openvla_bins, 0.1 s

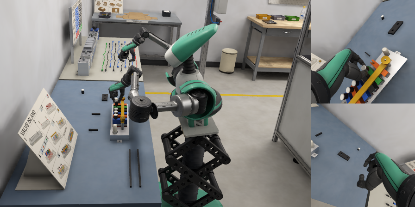R -189 -269 2069, -7 90 42, -99 -2 -11, 16, tips 17 25 106, 17 68 108, 7 44 74, -10 40 66, -21 39 59. L -220 -16 1785, -8 89 45, 96 18 -20, 4, tips 15 -33 124, 16 -60 126, 6 -45 62, -10 -42 56, -22 -41 51. Base. Camera 897, 7 -90 -44

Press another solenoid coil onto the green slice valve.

128 128 128 128 128 128 42 128 128 128 128 128 128 128 128 128 128 128 128 128 128 128 128 129 128 128 128 128 0 128 128 128 128 128 128 128 128 128 128 128 128 128 128 128 128 128 128
